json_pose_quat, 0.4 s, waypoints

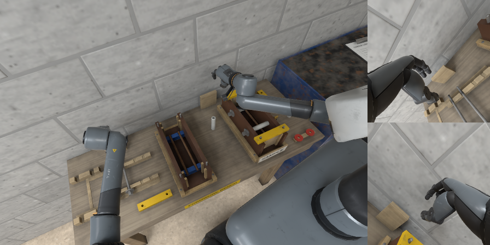R 657 -287 226, 44 -17 -88, 89 1 45, 19, tips 17 22 123, 26 71 125, 6 44 75, -13 41 66. L 668 302 197, 5 25 -97, -97 24 1, 57, tips 17 -9 123, 27 -83 125, 6 -83 125, -16 -84 121. Base. Camera 98 185 931, 52 -23 -82, -53 -84 -10
{"right": {"position": [0.657, -0.287, 0.226], "rotation": [0.223, 0.697, 0.674, 0.103], "gripper": 0.019, "thumb": [0.017, 0.022, 0.123], "index": [0.026, 0.071, 0.125], "middle": [0.006, 0.044, 0.075], "ring": [-0.013, 0.041, 0.066]}, "left": {"position": [0.668, 0.302, 0.197], "rotation": [0.096, -0.612, 0.781, 0.084], "gripper": 0.057, "thumb": [0.017, -0.009, 0.123], "index": [0.027, -0.083, 0.125], "middle": [0.006, -0.083, 0.125], "ring": [-0.016, -0.084, 0.121]}, "base": [0.000, 0.000, 0.000]}

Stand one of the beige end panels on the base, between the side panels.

{"right": {"position": [0.706, -0.269, 0.105], "rotation": [0.115, 0.814, 0.554, 0.131], "gripper": 0.018, "index": [0.025, 0.071, 0.125]}, "left": {"thumb": [0.017, -0.010, 0.123], "index": [0.027, -0.083, 0.124], "ring": [-0.016, -0.083, 0.121]}}
